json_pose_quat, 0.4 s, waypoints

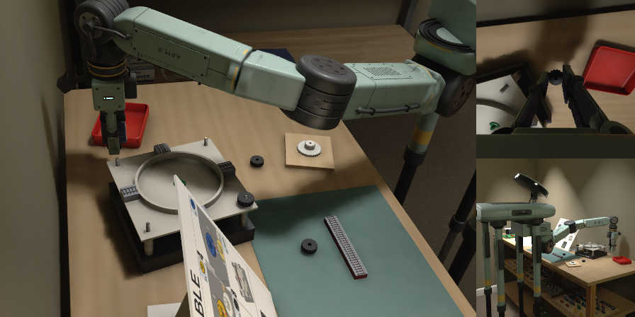R 861 -39 78, 0 0 -100, -9 -100 0, 24. Base. Camera 883 787 703, -24 -74 -63, -97 25 7
{"arm": {"position": [0.861, -0.039, 0.078], "rotation": [0.001, -0.999, 0.045, 0.001], "gripper": 0.024}, "base": [0.000, 0.000, 0.000]}

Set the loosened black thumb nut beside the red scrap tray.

{"arm": {"position": [0.861, -0.043, 0.033], "rotation": [-0.001, -0.958, 0.286, -0.001], "gripper": 0.000}}
